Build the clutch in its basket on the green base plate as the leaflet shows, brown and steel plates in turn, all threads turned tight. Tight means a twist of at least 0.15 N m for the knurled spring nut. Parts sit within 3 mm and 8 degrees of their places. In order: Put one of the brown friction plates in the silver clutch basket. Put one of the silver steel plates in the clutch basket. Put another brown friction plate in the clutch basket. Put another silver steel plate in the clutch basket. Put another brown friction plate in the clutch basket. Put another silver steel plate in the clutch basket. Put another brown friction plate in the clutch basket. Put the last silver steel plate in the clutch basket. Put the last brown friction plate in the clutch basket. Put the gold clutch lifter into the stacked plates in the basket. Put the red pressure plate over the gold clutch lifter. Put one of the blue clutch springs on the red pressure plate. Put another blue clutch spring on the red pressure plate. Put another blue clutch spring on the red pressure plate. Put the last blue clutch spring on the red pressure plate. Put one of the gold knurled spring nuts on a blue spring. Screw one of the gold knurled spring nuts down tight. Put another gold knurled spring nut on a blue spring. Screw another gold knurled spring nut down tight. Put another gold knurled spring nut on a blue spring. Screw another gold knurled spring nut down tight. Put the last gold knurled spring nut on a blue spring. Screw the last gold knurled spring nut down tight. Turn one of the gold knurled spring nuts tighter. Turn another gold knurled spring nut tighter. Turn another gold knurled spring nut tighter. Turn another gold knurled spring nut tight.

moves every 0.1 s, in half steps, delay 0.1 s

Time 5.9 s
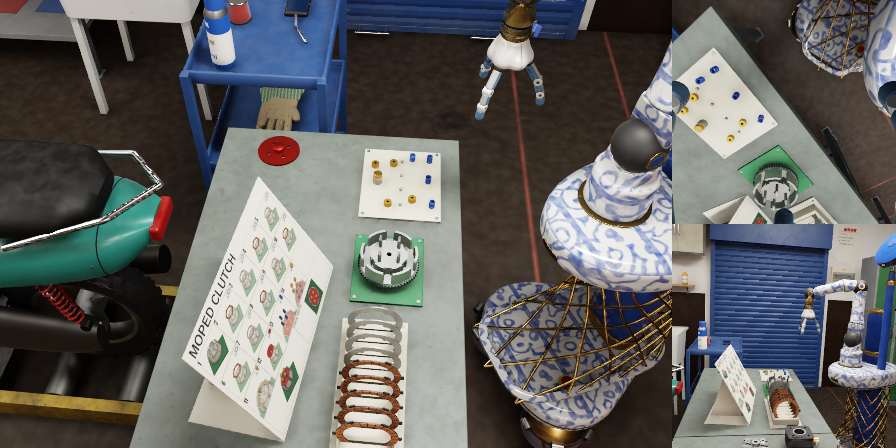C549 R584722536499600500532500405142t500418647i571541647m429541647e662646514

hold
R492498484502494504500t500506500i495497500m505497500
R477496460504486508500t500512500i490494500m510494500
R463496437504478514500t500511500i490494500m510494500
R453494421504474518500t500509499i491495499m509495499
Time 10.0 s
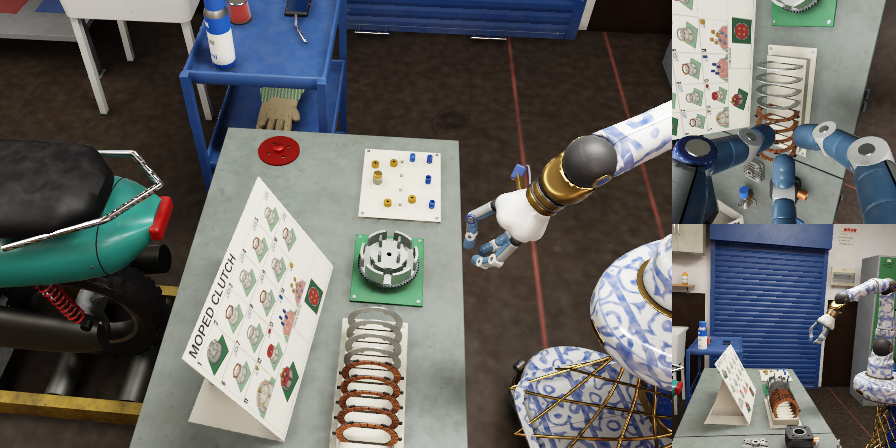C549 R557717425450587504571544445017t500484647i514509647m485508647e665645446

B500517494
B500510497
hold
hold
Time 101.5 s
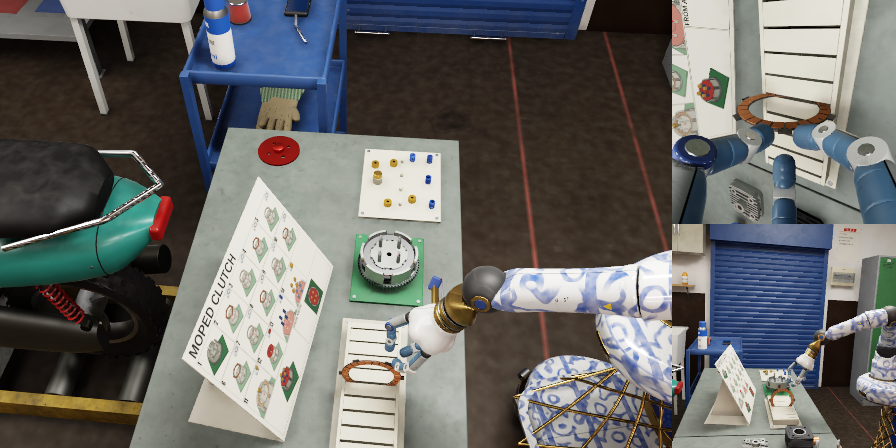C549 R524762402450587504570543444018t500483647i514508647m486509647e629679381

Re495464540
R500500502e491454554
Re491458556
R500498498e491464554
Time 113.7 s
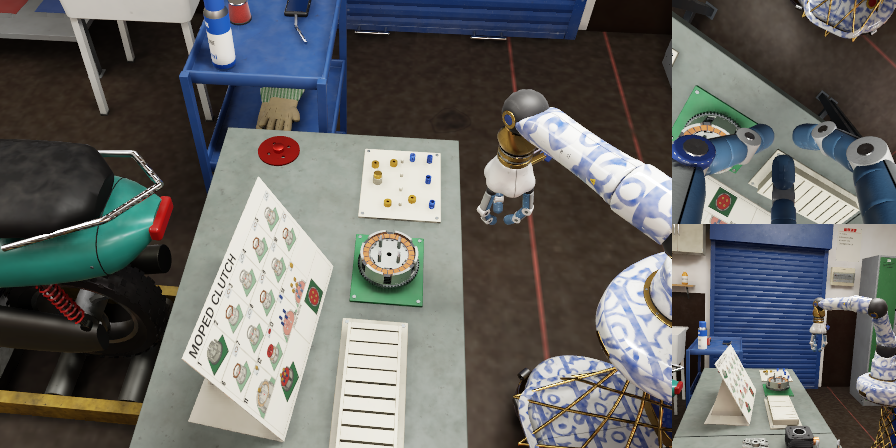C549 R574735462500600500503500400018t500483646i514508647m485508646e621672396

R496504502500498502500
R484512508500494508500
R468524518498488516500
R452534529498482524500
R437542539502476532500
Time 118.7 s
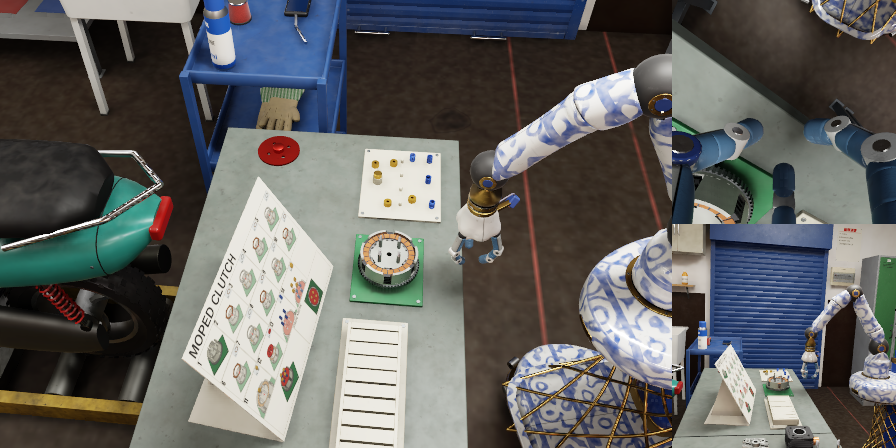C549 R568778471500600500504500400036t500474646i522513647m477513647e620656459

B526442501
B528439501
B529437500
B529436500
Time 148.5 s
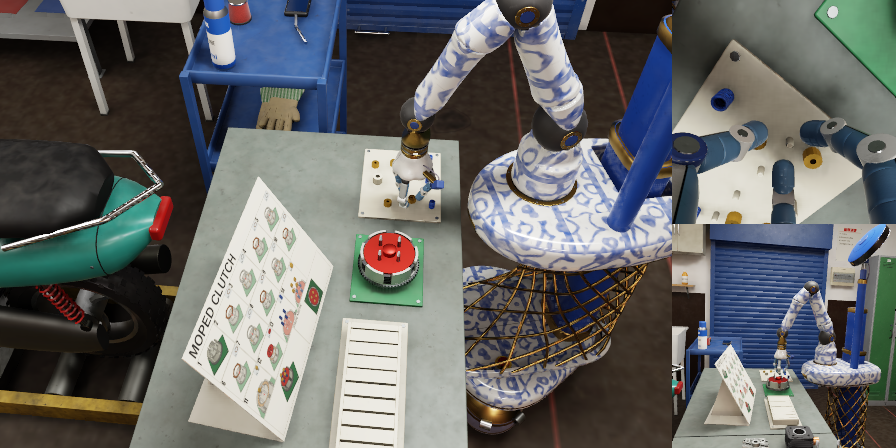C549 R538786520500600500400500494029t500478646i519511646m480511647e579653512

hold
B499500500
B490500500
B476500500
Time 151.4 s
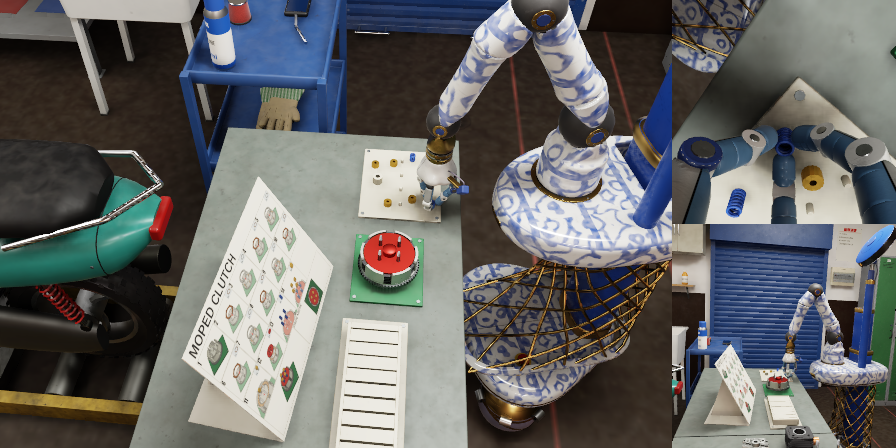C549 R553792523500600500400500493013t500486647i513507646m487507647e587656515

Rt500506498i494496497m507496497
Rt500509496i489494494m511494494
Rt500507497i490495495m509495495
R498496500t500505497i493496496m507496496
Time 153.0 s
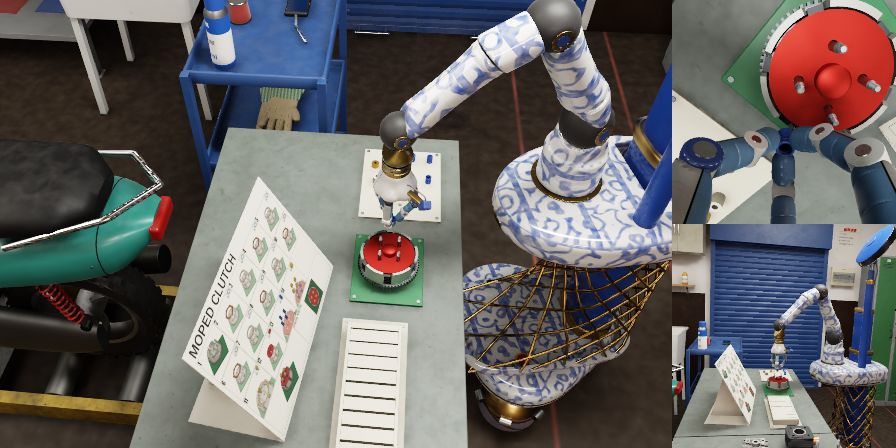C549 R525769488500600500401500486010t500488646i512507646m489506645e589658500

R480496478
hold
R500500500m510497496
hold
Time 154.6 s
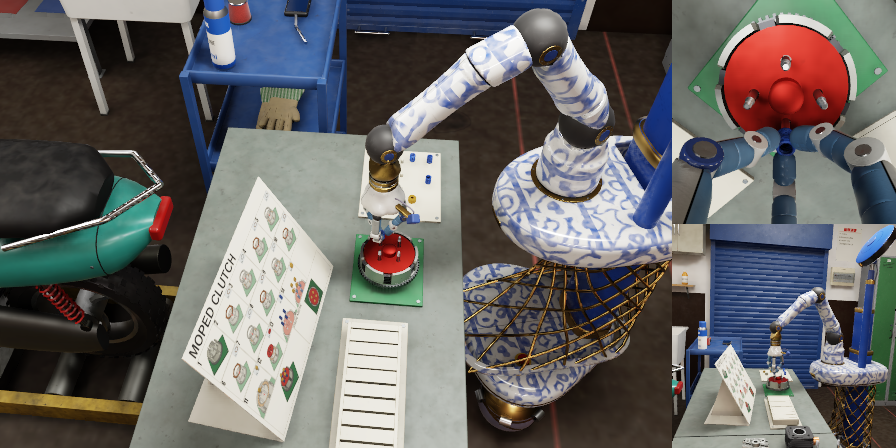C549 R521772482501600498401501484010t500488646i512507646m489507646e584662497

R500510500t500505498i492496496m507497497
R500510500
R500510500
R500512500t501504498m507498497
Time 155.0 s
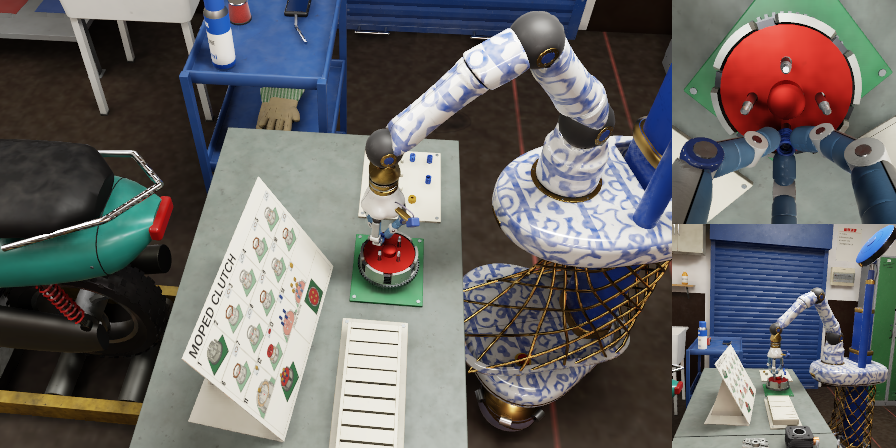C549 R521774482501600498401501484010t500488646i512507646m489507646e583663497

R500510500t501503498i494496496m505498497
R500510500i495497497m504499498
R500510500t500502499
Rt501505498i491495496m507497497
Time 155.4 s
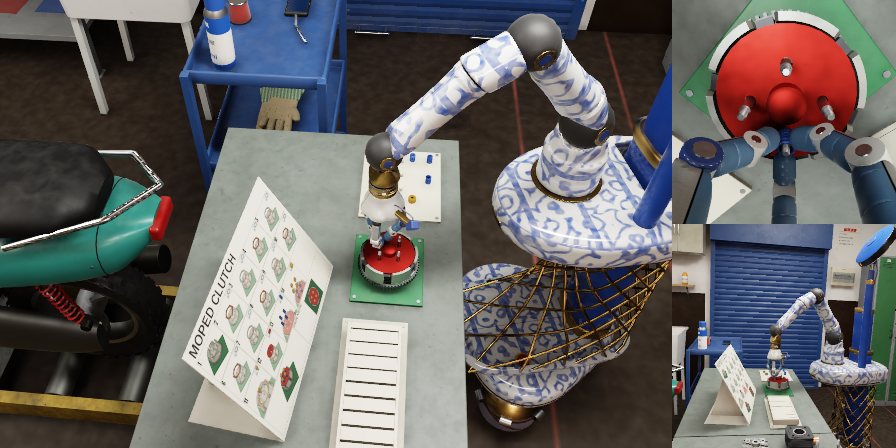C549 R521777482501600498401501484010t500488646i512507646m489507646e582663496

Rt501507497i489494494m509496495
Rm510496495
Rt501507497
Rt500505498i492496496m507497497
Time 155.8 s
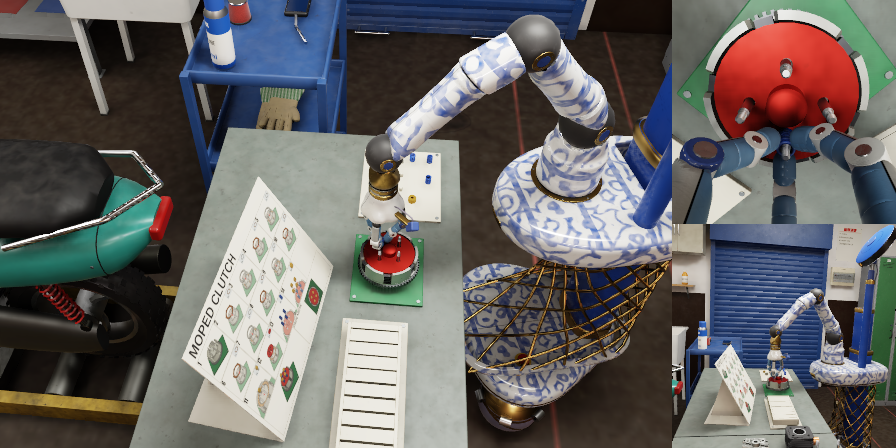C549 R521778482501600498401501484010t500488646i512507646m489507646e581664496

Rt500502499i497498499m502499499
R500498500t500499500i501500500m499500500
R500496500t500499500i501501500m499501500
R500490500t500498500i502501500m499501500
R500470500t500498500m498501500
R504450508t500493500i505503500m495503500
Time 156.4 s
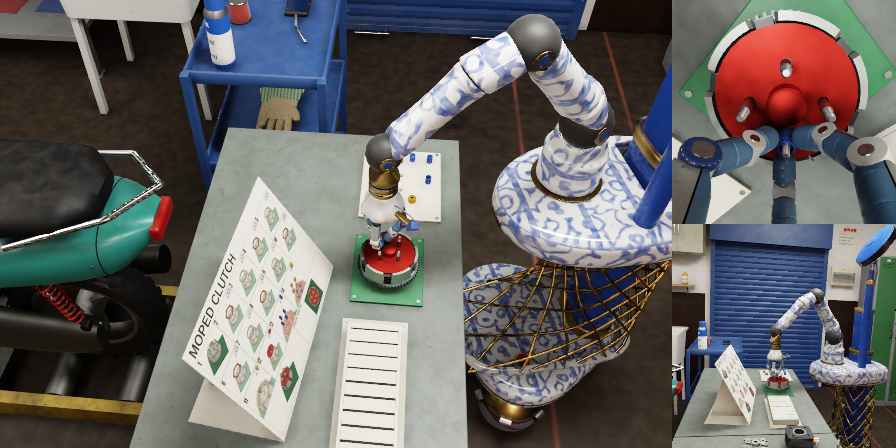C549 R521777482501600498401501484014t500486646i514508646m487508646e582663497

R521460540t500493500m494503500
R537484571t500494500
R547504589500498500500i502501500
R549512593500494500500
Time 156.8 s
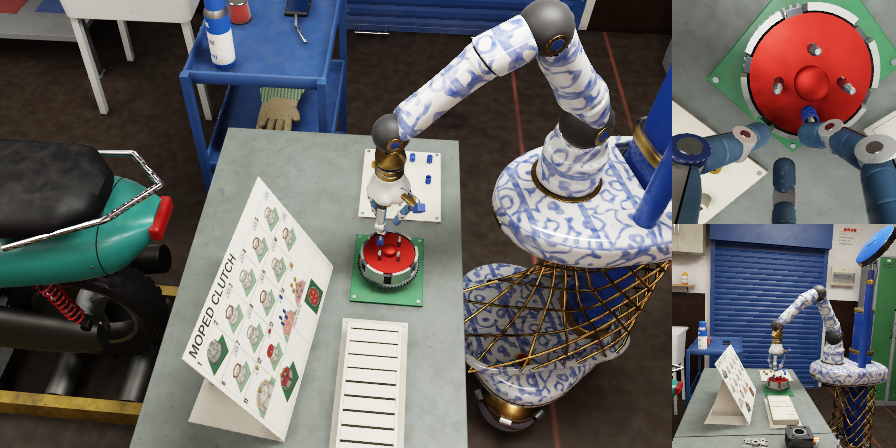C549 R524770490501600498401500484026t500479646i518511646m482510646e588658502

R549516593502492498500
R549518593502490498500
R549520593502490500500
R549522593502490500500
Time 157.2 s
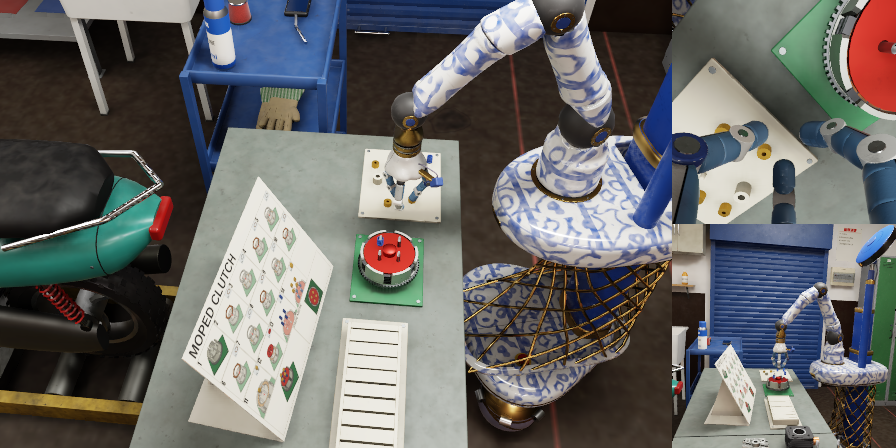C549 R533773507501600498402500480028t500478646i519511646m481511646e592654511

R549524591502488500500
R549526591502488500500
R547528589502490500500
R543530583500490500500
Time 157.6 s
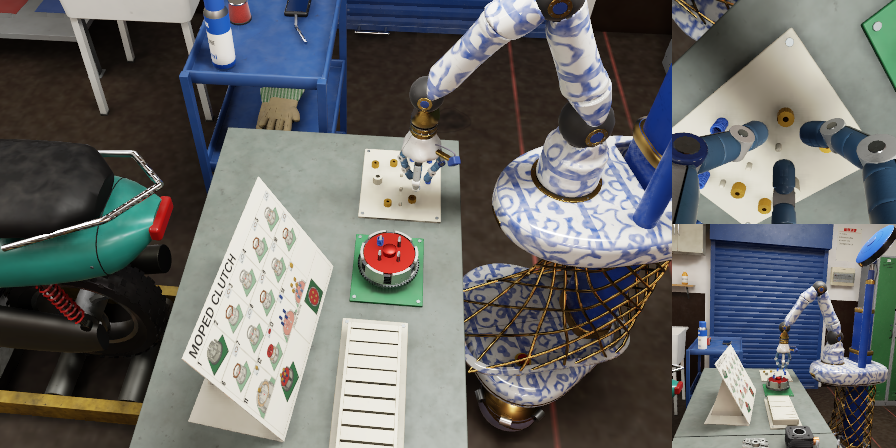C549 R544778527500600499404500471028t500478646i519511646m481511646e594652519

R533532564500492500500
R523530540502494500500
R510518518502496500500
R504506506
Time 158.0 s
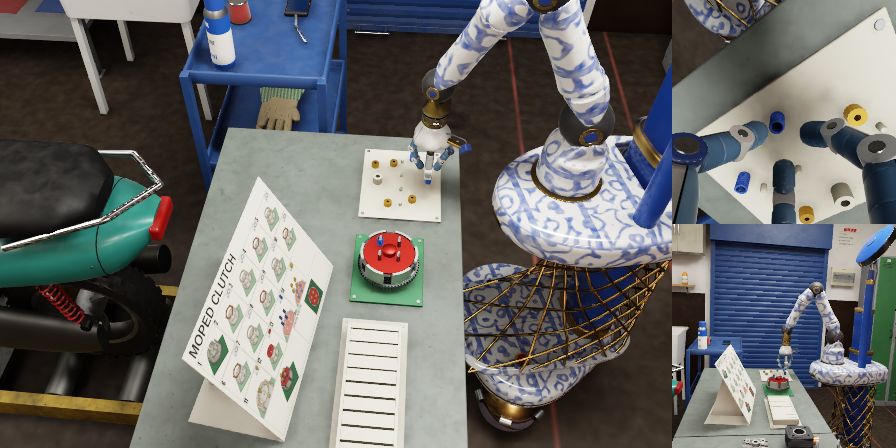C549 R552785543500600499406499465028t500478646i519511646m481511646e591653526

hold
R500500500
R500502500t500502500i499499500m501499500
R500516500t500503499i497498499m503498499
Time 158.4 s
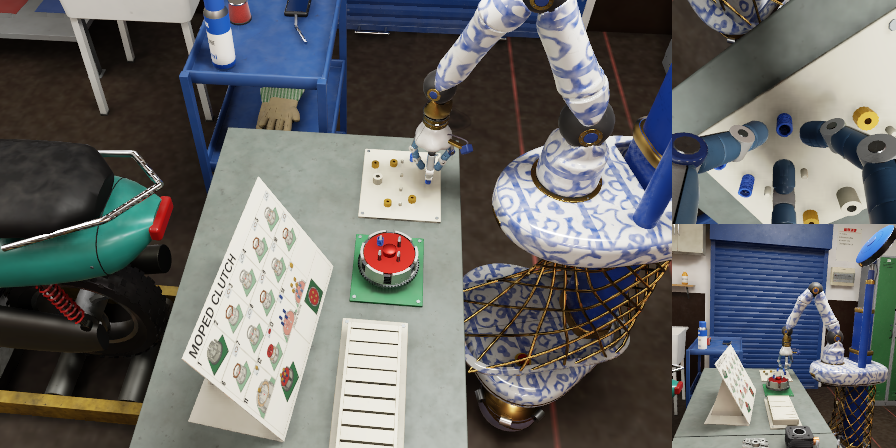C549 R552786544500600499407500464028t500478646i519511646m481511646e591654526

R502528498t500501500i499499500m501500500
R500530498t500502499i498499499m502499499
R502522498t500505499i494497498m506497498
R500512500t500500501i499500500m501500500
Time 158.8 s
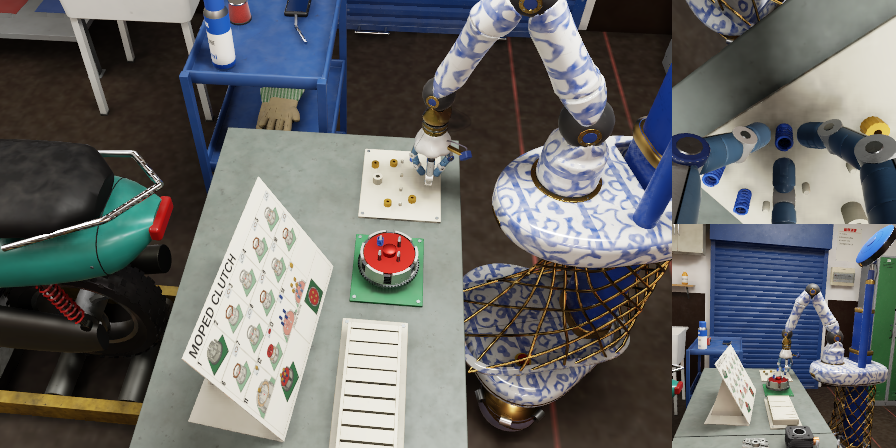C549 R553791544500600500407500464024t500480646i517510646m483510646e587656527

R500504500t500502499i497498499m503498499
Rt500497501i504502502m496502502
hold
Rt500500501i501500501m500500501
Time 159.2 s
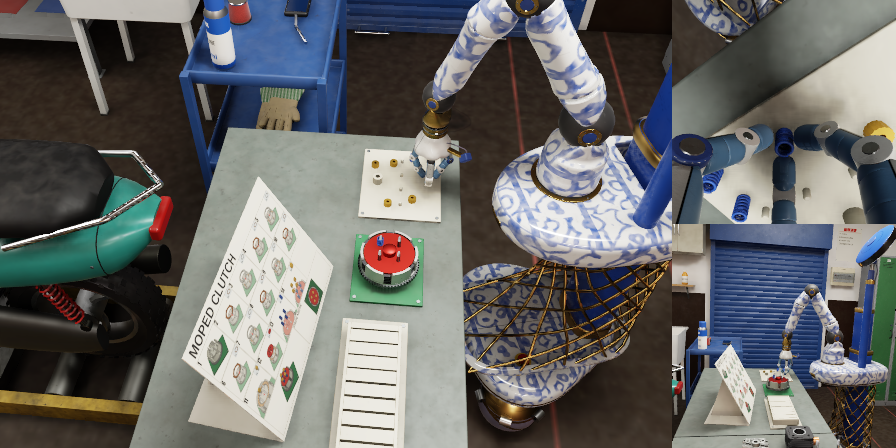C549 R553792544500600500407500464021t500481646i516509646m484509646e585657528

Rt500504500i497498500m503498500
Ri496498500m504498500
Rt500504500i496498500m504498500
Rt500501499i498499499m502499499
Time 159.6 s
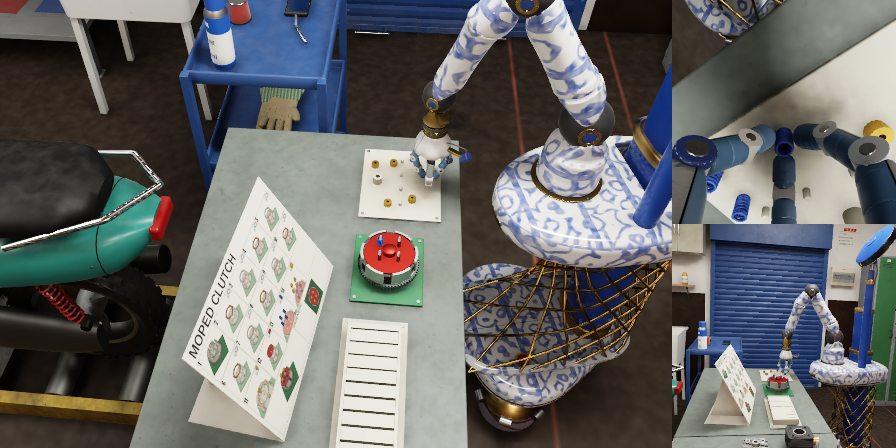C549 R553792544500600500407500464017t500484646i515508646m486508646e585657528

Rt500505498i494496497m506496497
Rt500500501i499500500m501499500
Rt500503499i496498498m504498498
Rt500506497i492496496m508495496
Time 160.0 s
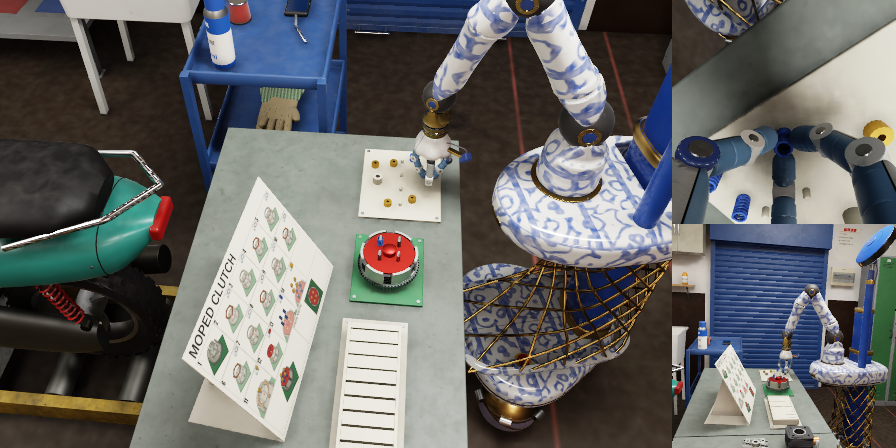C549 R553792544500600500407500464012t500486646i512507646m488507646e585657528

Rt500508496i490494495m510494495
R500496498e500498488
R496472492e520488476
R490450478i492496496m510495495e540476469
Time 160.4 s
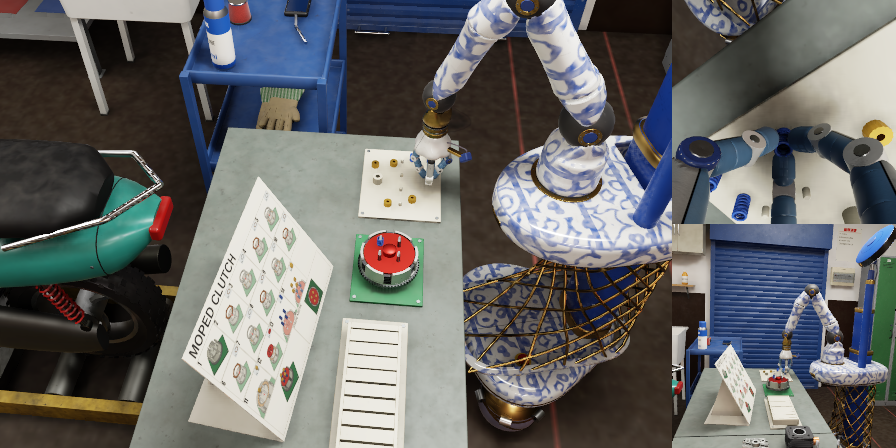C549 R553792544500600499407500464010t500487645i511506645m489506646e585657527

R481450444502496500500e539478463
R469460414502492498500e527486456
R463466399500488498500e517494456
R463468397498484500500
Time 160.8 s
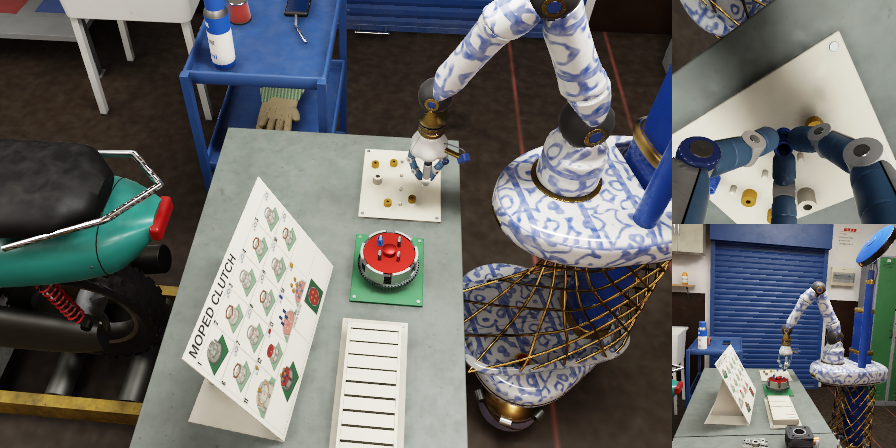C549 R549783533500600500408500461010t500487645i511506645m489506646e593653519

R463468397498484500500
R461468397500484500500
R461468397500484500500
R463468397498482500500
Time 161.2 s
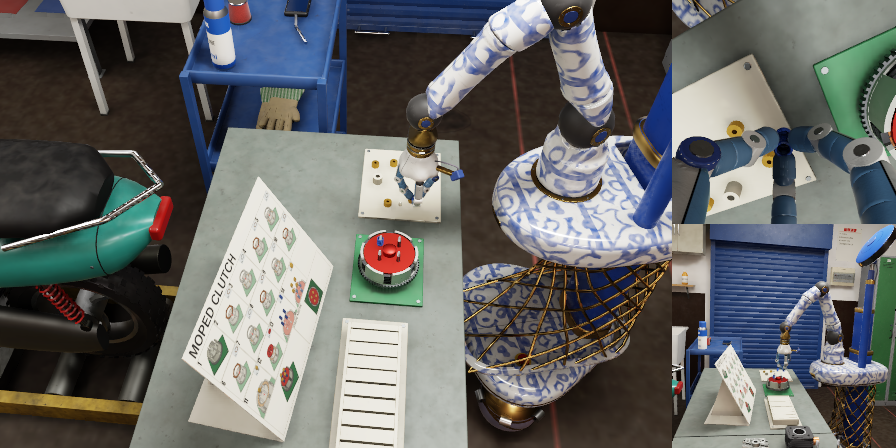C549 R540775508500600501413500450010t500487645i511506645m489507646e595652511

R463468397498484500500
R465470400498484500500
R471482420498486500500
R479492442498490502500
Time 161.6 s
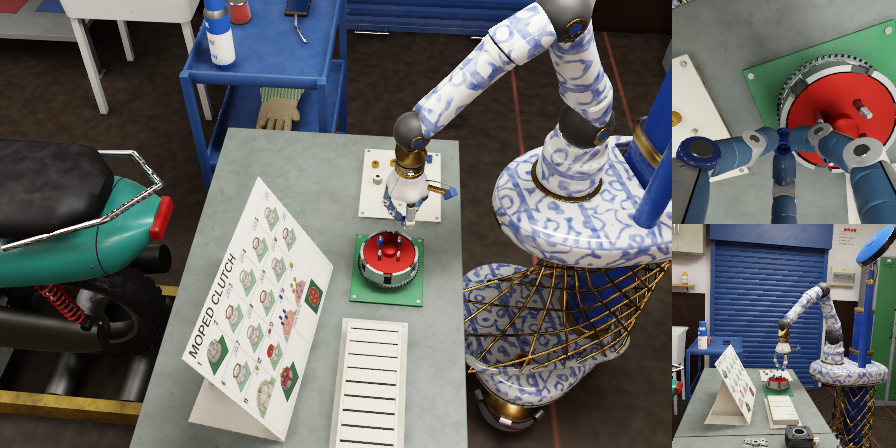C549 R533769488501600500419501441010t500487645i511506645m489507646e594654504

R488498470500494502500
hold
R500500500498500500500
hold
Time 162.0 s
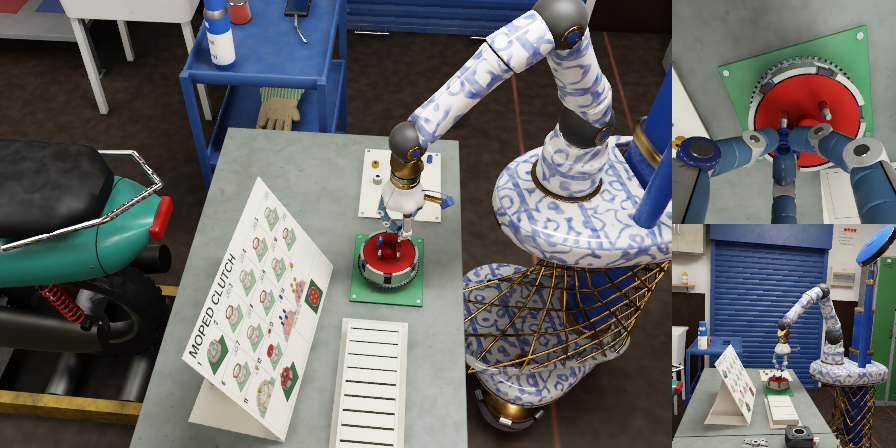C549 R530768481500600500422500437010t500487645i511506645m489507646e592656501

Ri491497496m509494495
hold
R500504500
R500508500502500502500
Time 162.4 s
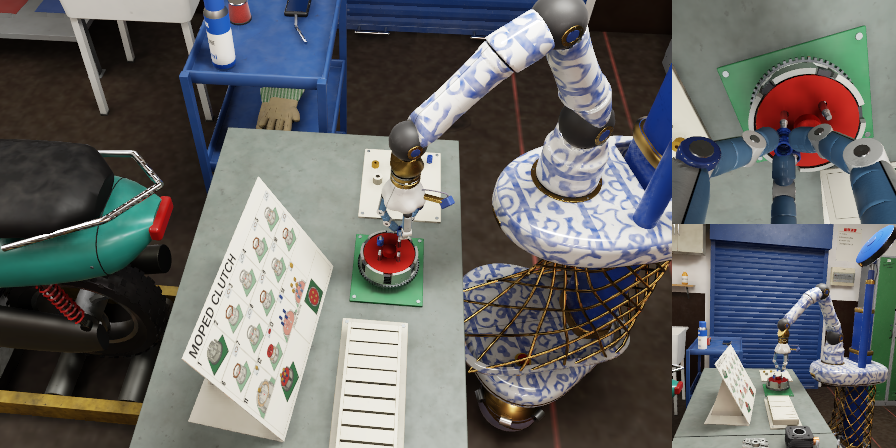C549 R530768481500600500422500437010t500487645i511507646m489506646e592656502

R500510500
R500510500
R500512502
R500512500
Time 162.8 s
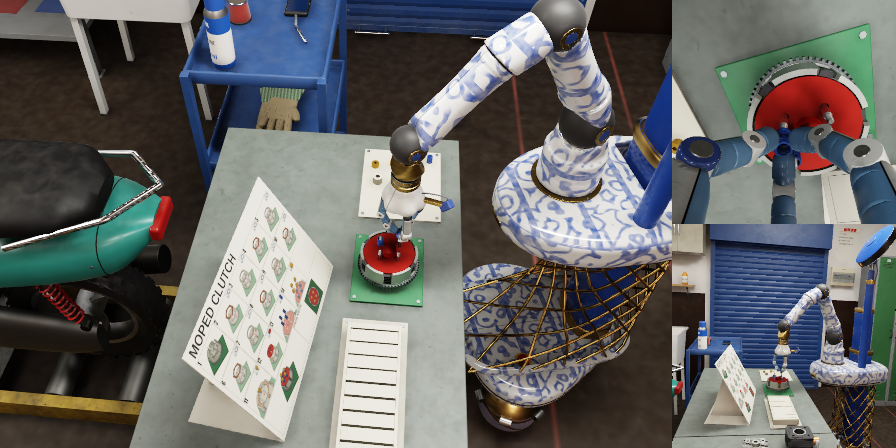C549 R530770481499600501422500437010t500487645i511507646m489506646e591656501

R500510500
R500510500
R500510500
R502510500
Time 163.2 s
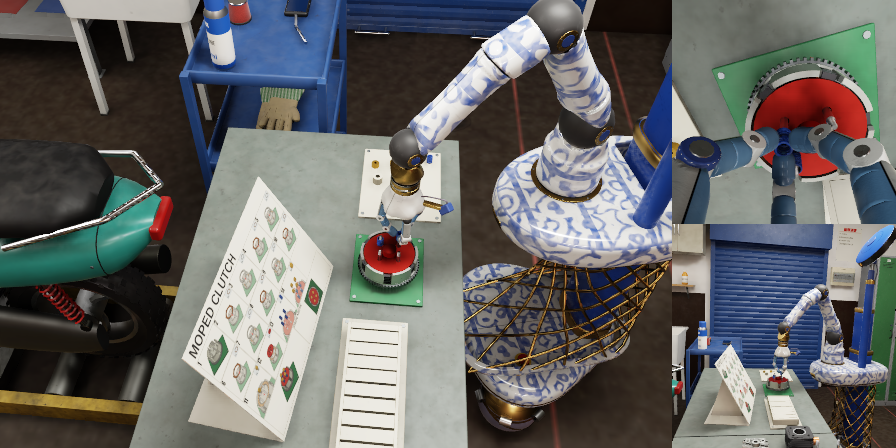C549 R530773481499600501422500437010t500487645i511507646m489506646e590657500

R502510500
R500510500
R500510500
R500510500
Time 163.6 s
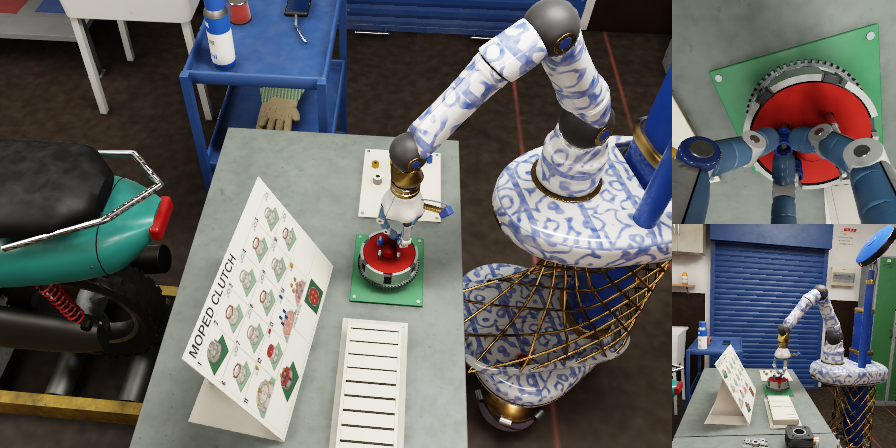C549 R530775481499600501422500437010t500487645i511507646m489506646e589658500

R500510500
R500512500
R500512500
R500510502
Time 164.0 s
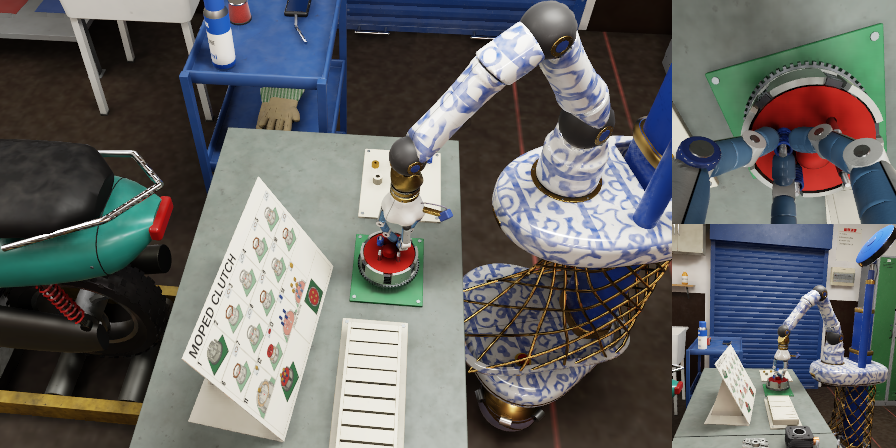C549 R531777481499600501422500437010t500487645i511507646m489506646e587659499

hold
R500500500
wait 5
R500498500t500505497i493496496m509495495
Rt500502499i497498498m504498498
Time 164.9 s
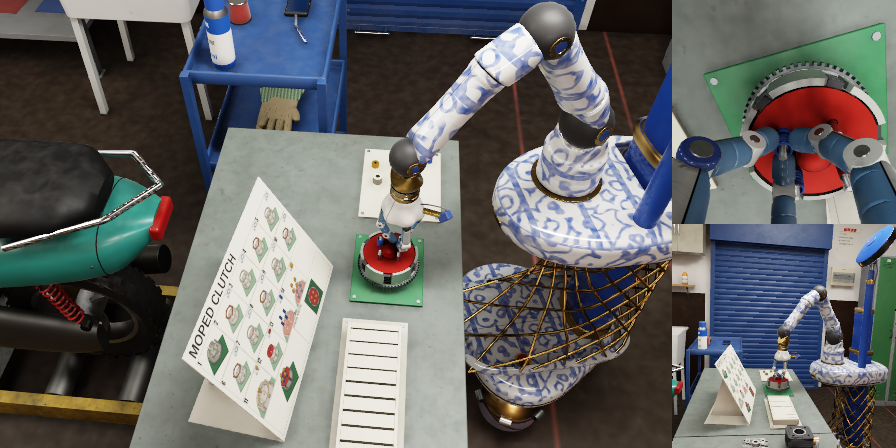C549 R530778481499600501422500437010t500487645i511507646m489506646e587659499

R500496500t500499500i500501500m499500500
R500490502t500499500i501501500m499501500
R500468502t500499500i501501500m499501500
R502450510t500498500i502501500m498501500
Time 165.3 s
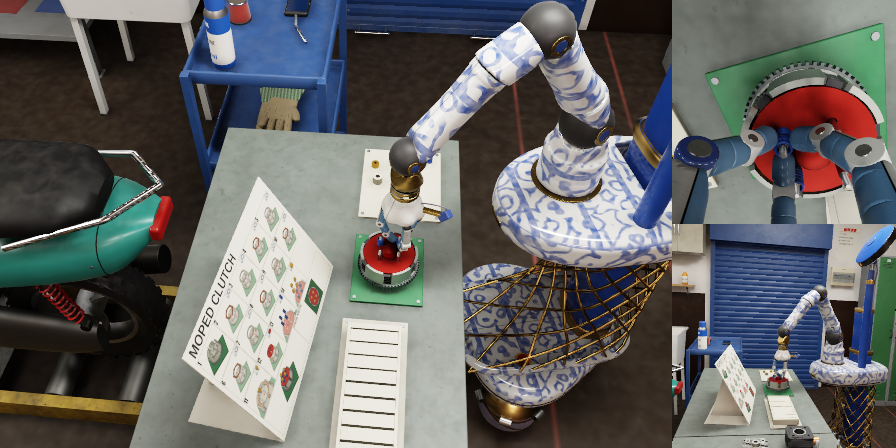C549 R531777481499600501422500437013t500485646i512507646m487507646e588659499

R509458544t500496500i504502500m496502500
R513484582t500494500i506503500m494503500
R517502602
R520510608500502498500t500497501i503502501
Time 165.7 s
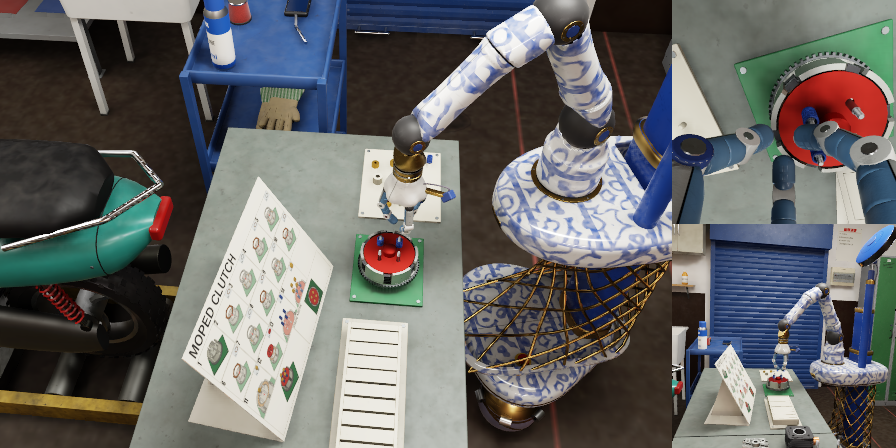C549 R532770487499600500422499437019t500482646i515509646m485509646e593654505

R520512608t500498501i502501501
R518514608502504498500
R520516606502504500500
R520518606500504500500m500501500
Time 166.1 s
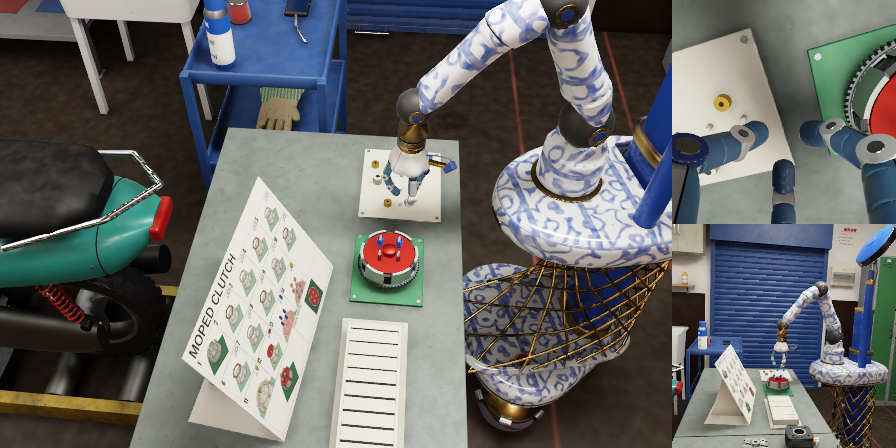C549 R535772510499600500422499438028t500478647i519511647m481511646e594652513

R520518606500504500500
R518520606502506498500
R518522606
R517522604500504500500
